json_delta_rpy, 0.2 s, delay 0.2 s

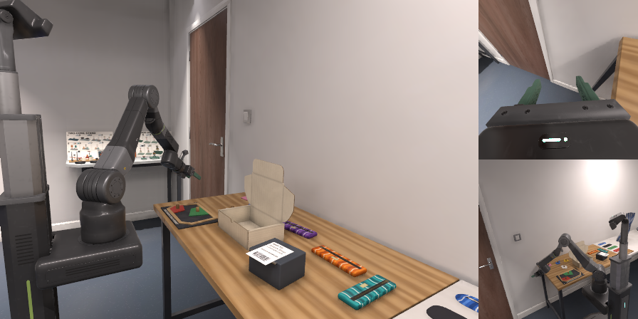R 561 470 887, 74 38 -56, 48 -88 3, 71. Base. Camera 22 -1052 1250, 48 86 -16, 88 -48 2

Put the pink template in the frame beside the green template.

{"arm": {"position": {"x": 32.4, "y": -34.7, "z": -2.7}, "rotation": {"roll": -0.5, "pitch": -0.1, "yaw": -12.3}}}
